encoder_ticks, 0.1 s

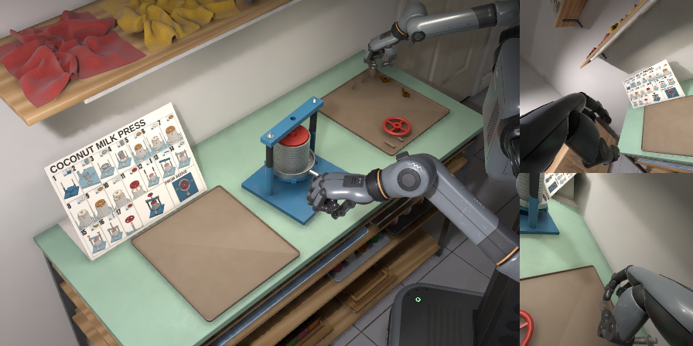R joints -39 75 16 112 65 -42 13, 412 -543 953, -7 -2 -100, 100 -4 -7, 5, tips 16 29 108, 25 59 109, 6 44 64, -14 42 56. L joints -24 71 39 137 61 -62 33, 489 399 1232, 34 0 -94, -94 0 -34, 24, tips 17 -18 124, 26 -74 125, 6 -44 75, -13 -40 66. Torso joints 753. Base. Camera 430 1316 2236, 15 -70 -70, -98 -21 0
1600,2904,2235,3326,2790,1573,2199,5,16,29,108,25,59,109,6,44,64,-14,42,56,1770,2861,2491,3611,2743,1344,2418,24,17,-18,124,26,-74,125,6,-44,75,-13,-40,66,753,0,0,2048

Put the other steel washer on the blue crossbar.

1617,2945,2268,3384,2797,1501,2257,0,19,37,104,25,51,105,6,44,64,-13,42,56,1771,2861,2491,3610,2743,1345,2418,24,17,-18,124,25,-73,125,6,-44,75,-13,-40,66,753,0,0,2048
